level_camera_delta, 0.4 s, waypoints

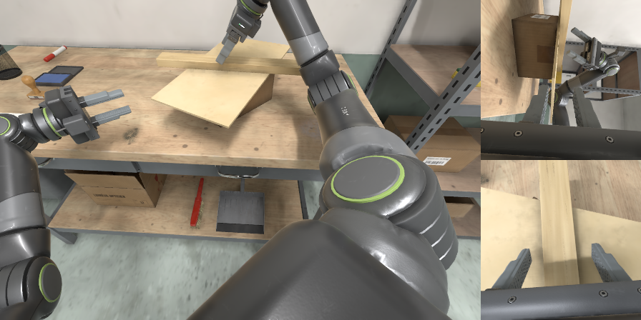R -45 247 628, -52 83 18, 13 -13 98, 80. L -271 285 431, 84 0 54, 0 -100 0, 32. Camera 1311, 0 75 67, 100 0 0

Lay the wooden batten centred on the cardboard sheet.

R520442493501498511500 L500500500
